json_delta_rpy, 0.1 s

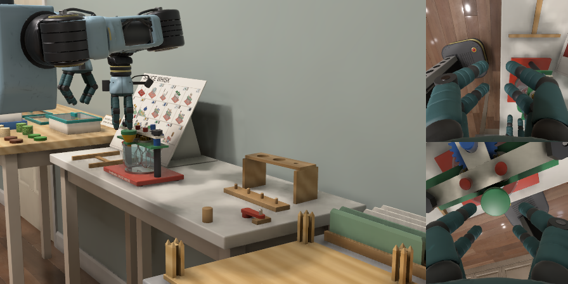R 435 72 164, 0 0 -100, -54 -84 0, 55, tips 19 -35 131, 19 37 131, -19 32 131, -19 -31 131. L 399 237 221, 0 0 -100, 98 -20 0, 22, tips 19 19 131, 19 -19 131, -19 -19 131, -19 19 131. Base. Camera -625 -1356 430, 69 70 -18, 71 -71 0

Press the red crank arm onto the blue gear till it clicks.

{"right": {"position": {"x": -1.1, "y": -16.6, "z": 1.1}, "rotation": {"roll": 0.0, "pitch": 0.0, "yaw": -2.4}, "grip": 0.31, "index": {"index_x": 0.0, "index_y": -1.5, "index_z": 0.0}, "middle": {"middle_x": 0.0, "middle_y": 1.0, "middle_z": -0.1}}}
